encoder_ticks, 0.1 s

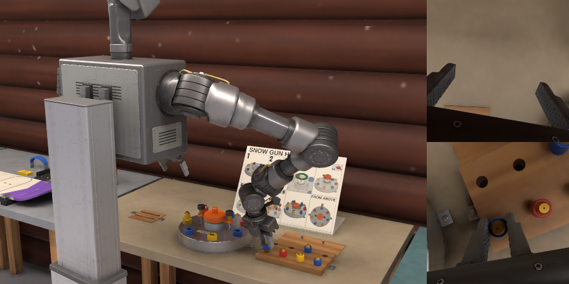R joints 63 44 -122 114 -26 -58 -41, 404 -284 49, 42 -3 -91, -7 -100 0, 23. L joints 83 39 -114 109 -51 -40 -28, 548 260 174, 47 0 -88, 0 -100 0, 110. Torso joints 925. Base. Camera -961 -1136 788, 76 60 -23, 62 -79 -1
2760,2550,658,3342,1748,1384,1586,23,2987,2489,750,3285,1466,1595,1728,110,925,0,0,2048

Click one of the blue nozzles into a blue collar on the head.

2793,2550,678,3407,1645,1369,1641,12,2987,2490,750,3284,1467,1595,1727,110,925,0,0,2048
